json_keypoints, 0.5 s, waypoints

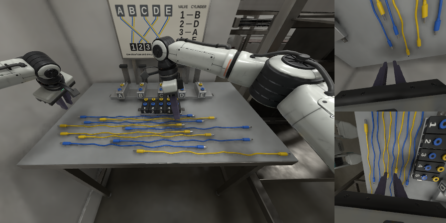R 503 -42 97, -14 -20 -97, 99 -7 -13, 21. L 574 490 96, 31 44 -84, -94 24 -22, 21. Base. Head 0 43. Camera 153 0 441, 73 0 -68, 0 -100 0
{"right": {"points": [520.2, -17.8, 213.1, 482.6, -40.7, 99.6, 523.5, -43.8, 94.2]}, "left": {"points": [536.8, 436.5, 196.7, 554.9, 494.7, 91.4, 593.6, 484.7, 100.5]}, "base": [0.0, 0.0, 0.000], "head": [0.000, 0.749]}

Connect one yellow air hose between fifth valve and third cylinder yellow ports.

{"right": {"points": [515.8, 33.5, 214.5, 495.7, -17.9, 106.0, 537.1, -17.5, 106.0]}, "left": {"points": [513.6, 432.8, 216.0, 491.9, 482.7, 107.1, 532.9, 483.5, 107.0]}, "base": [-0.2, 0.0, 0.000]}
